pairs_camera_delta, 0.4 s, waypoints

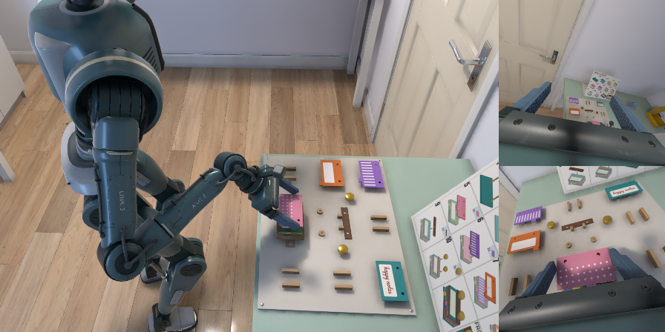R 110 103 1068, 74 49 46, -6 73 -68, 99. L 15 -542 992, 87 49 1, -28 50 -82, 110. Base. Camera 915, -1 -68 -73

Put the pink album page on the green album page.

R: position x=+0 y=+8 z=+9 grip=-3 | base forward=+0 left=+0 turn_left=+0.0
